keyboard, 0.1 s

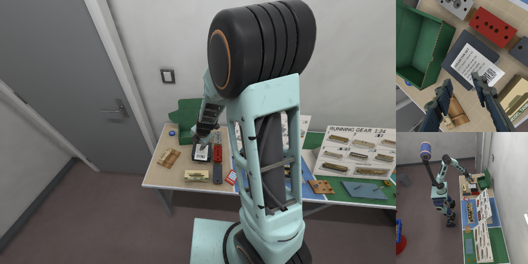R 3 596 478, -10 94 34, 69 31 -66, 42. Base. Head 6 46. Camera 747, 0 72 70, 100 0 0

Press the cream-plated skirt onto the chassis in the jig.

> a26 f2 k1 q3 l1
